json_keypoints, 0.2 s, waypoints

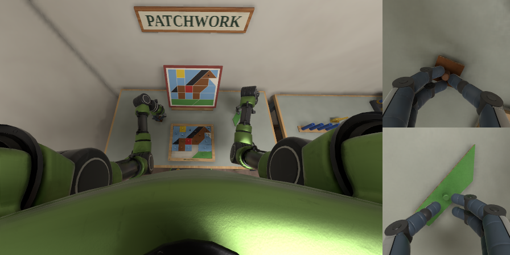R 520 -379 853, -3 12 -99, -22 97 12, 16, tips 0 -17 145, 12 16 146, -12 16 146. L 499 216 826, -1 12 -99, 9 -99 -12, 2, tips 0 11 145, 12 -11 147, -12 -5 145. Base. Head -2 69. Camera 89 -3 1674, 36 -1 -93, -4 -100 0
{"right": {"points": [523.3, -393.7, 972.4, 523.5, -396.5, 851.1, 515.6, -362.1, 855.5], "thumb": [0.0, -17.0, 145.4], "index": [11.5, 15.9, 146.2], "middle": [-11.5, 15.6, 146.5]}, "left": {"points": [500.2, 201.8, 945.5, 499.6, 205.4, 825.1, 497.6, 227.0, 827.8], "thumb": [0.0, 10.8, 144.7], "index": [11.5, -11.0, 147.1], "middle": [-11.5, -5.1, 145.0]}, "base": [0.0, 0.0, 0.000], "head": [-0.037, 1.199]}

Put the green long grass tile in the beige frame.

{"right": {"points": [523.3, -393.5, 972.5, 523.4, -396.4, 851.2, 515.5, -361.8, 855.7], "index": [11.5, 15.6, 146.2], "middle": [-11.5, 15.9, 146.6]}, "left": {"points": [500.2, 202.4, 950.0, 499.4, 207.1, 829.6, 497.6, 226.8, 832.1], "thumb": [0.0, 6.7, 143.3], "index": [11.5, -4.6, 144.7], "middle": [-11.5, -5.0, 144.9]}, "base": [0.1, 0.0, 0.000]}
